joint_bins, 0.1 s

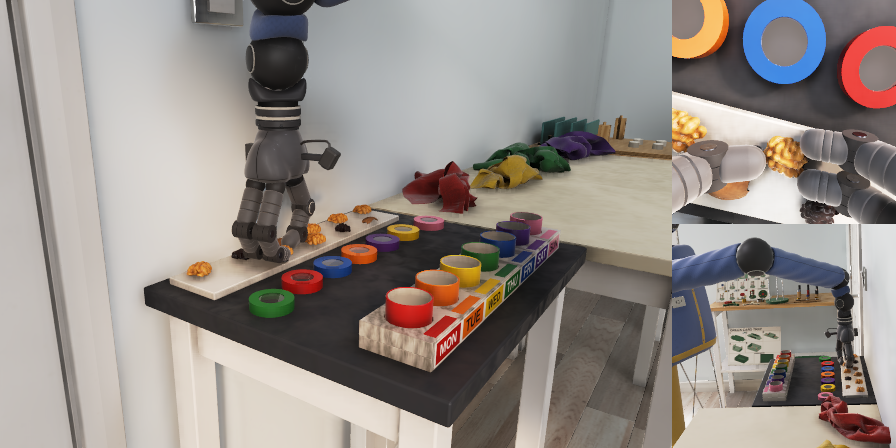R joints 102 -1 -111 80 -71 15 49, 783 197 15, 0 0 -100, -55 84 0, 22, tips 0 -24 158, 15 20 160, -15 21 160. Torso joints 565. Camera 122 525 274, 81 -51 -28, -53 -85 1

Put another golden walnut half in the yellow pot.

133 130 127 134 130 131 132 29 128 128 128 128 127 128 128 128 128 129
